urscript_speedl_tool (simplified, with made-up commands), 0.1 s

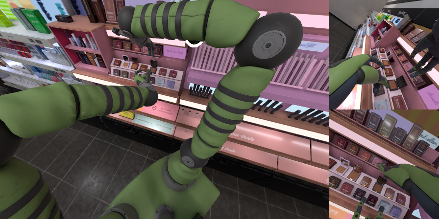R -103 314 580, -6 99 14, 33 -12 94, 0, tips 68 108 100, 23 118 142, 6 119 144. L -82 374 554, 36 28 89, 93 -9 -35, 9, tips 17 -43 146, 23 -110 144, 5 -23 96. Camera 513, 0 79 62, 100 0 0

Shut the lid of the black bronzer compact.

right: speedl(in_tool([-0.003, 0.010, 0.038, -0.07, -0.01, 0.04]), a=5)
right: rq_move(254)
right: set_thumb([0.000, 0.000, 0.000])
right: set_index([0.000, 0.000, 0.000])
right: set_middle([0.000, 0.000, 0.000])
left: speedl(in_tool([-0.010, -0.001, 0.080, -0.03, -0.12, -0.04]), a=5)
left: rq_move(238)
left: set_thumb([0.000, 0.000, 0.000])
left: set_index([0.000, 0.000, 0.000])
left: set_middle([0.000, 0.000, 0.000])
